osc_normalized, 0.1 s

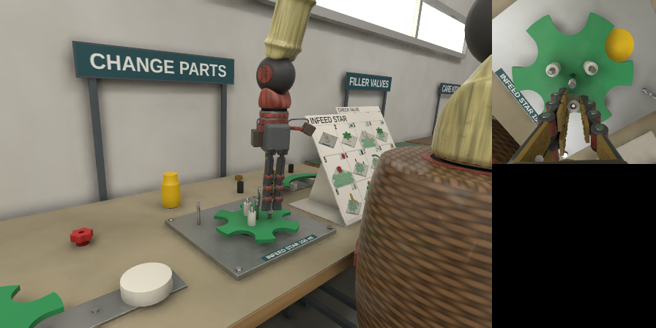R 402 -86 901, 0 0 -100, 57 -82 0, 15. Base. Camera 182 525 1140, 41 -88 -23, -90 -43 2

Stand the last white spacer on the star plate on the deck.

[0.000, 0.000, -0.012, 0.000, 0.000, 0.000, 0.87, 0.000, 0.000, 0.000]
